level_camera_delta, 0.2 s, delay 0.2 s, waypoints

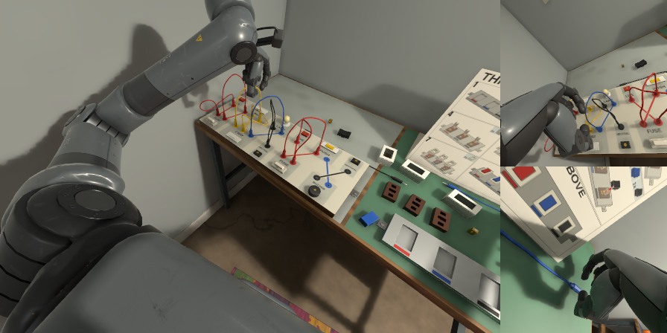R 888 494 87, 33 90 -30, 80 -10 59, 9, tips 17 28 107, 26 65 109, 6 44 75, -13 40 67. L 18 283 476, 1 100 -9, -35 -8 -93, 10, tips 17 -28 108, 26 -64 109, 6 -44 75, -13 -40 66. Base. Head 28 52. Camera 1333, 0 79 62, 100 0 0

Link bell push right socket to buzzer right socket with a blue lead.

R500516499500500500500t500499500i500500500m500500500r500500499 L500500500500500500501t500500500i500500500m500500500r500499500 B500500500 E499500
